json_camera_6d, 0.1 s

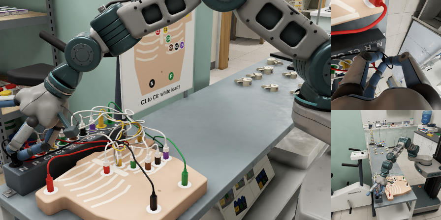R -323 76 746, -64 73 24, -76 -57 -30, 125, tips 0 -25 162, 10 0 153, 0 119 142, -10 0 153. Base. Camera 459, 0 -92 -39
{"arm": {"position": [-0.323, 0.076, 0.746], "rotation": [0.085, 0.378, -0.922, -0.763, -0.570, -0.304], "gripper": 0.125, "thumb": [0.000, -0.025, 0.162], "index": [0.010, 0.000, 0.153], "middle": [0.000, 0.119, 0.142], "ring": [-0.010, 0.000, 0.153]}, "base": [0.000, 0.000, 0.000]}

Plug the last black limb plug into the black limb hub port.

{"arm": {"position": [-0.324, 0.087, 0.751], "rotation": [0.083, 0.372, -0.925, -0.868, -0.430, -0.250], "gripper": 0.124, "thumb": [0.000, -0.024, 0.161], "index": [0.000, 0.000, 0.148], "middle": [0.000, 0.119, 0.142], "ring": [0.000, 0.000, 0.148]}, "base": [0.000, 0.000, 0.000]}
